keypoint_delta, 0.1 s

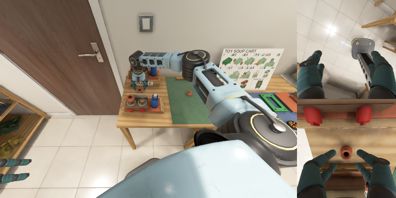R -63 518 503, 0 100 0, 100 0 0, 47, tips 19 -32 131, 19 32 131, -19 32 131, -19 -32 131. L -403 335 -20, 0 100 0, 88 0 47, 112, tips 19 66 131, 19 -66 131, -19 -66 131, -19 66 131. Base. Head -28 53. Camera 593, 0 80 61, 100 0 0

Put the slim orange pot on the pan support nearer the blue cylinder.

R499523501504501500495501500t500500501i500499500m500499500r500501500 L500500500 B500500500
